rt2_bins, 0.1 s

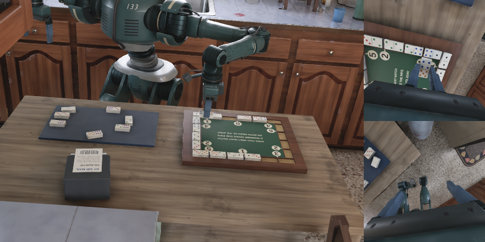R 364 -203 1063, 0 0 -100, 0 -100 0, 110. L 283 484 922, -1 -3 -100, -89 -45 3, 24. Base. Camera 1523 1001 1647, -78 -38 -50, -48 88 7

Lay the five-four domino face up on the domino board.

0 128 128 128 128 128 128 0 113 146 127 126 129 128 221 128 128 128
